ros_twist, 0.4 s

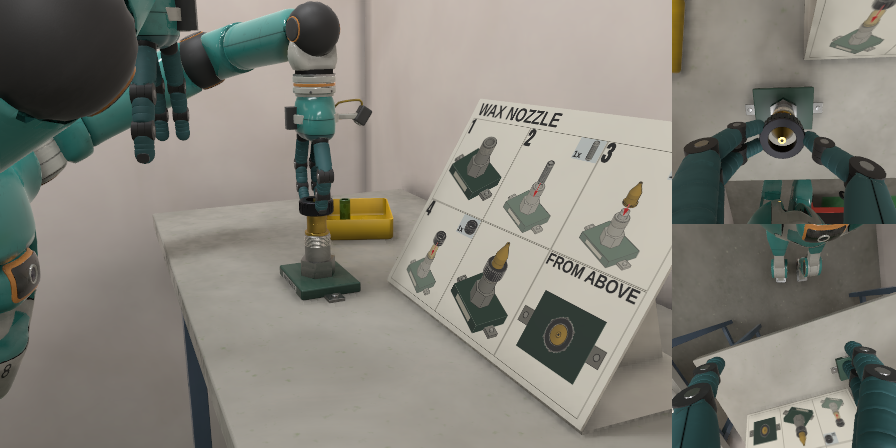R 361 -89 259, 0 0 -100, 0 100 0, 126, tips 0 -75 146, 12 74 147, -12 74 147. L 529 154 132, -1 1 -100, 19 -98 -1, 40, tips 0 28 145, 12 -28 146, -12 -29 146. Base. Camera 491 -750 342, 7 96 -27, 100 -8 -2

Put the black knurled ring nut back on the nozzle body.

right_twist: {linear: {x: 0.000, y: 0.000, z: 0.000}, angular: {x: 0.00, y: 0.00, z: 0.00}}
right_gripper: {position: 0.126}
right_thumb: {thumb_x: 0.000, thumb_y: 0.000, thumb_z: 0.000}
right_index: {index_x: 0.000, index_y: 0.000, index_z: 0.000}
right_middle: {middle_x: 0.000, middle_y: 0.000, middle_z: 0.000}
left_twist: {linear: {x: -0.002, y: 0.000, z: -0.076}, angular: {x: -0.02, y: 0.00, z: 0.07}}
left_gripper: {position: 0.025}
left_thumb: {thumb_x: 0.000, thumb_y: 0.000, thumb_z: 0.000}
left_index: {index_x: 0.000, index_y: 0.000, index_z: 0.000}
left_middle: {middle_x: 0.000, middle_y: 0.000, middle_z: 0.000}
cmd_vel: {linear: {x: 0.000, y: 0.000}, angular: {z: 0.000}}
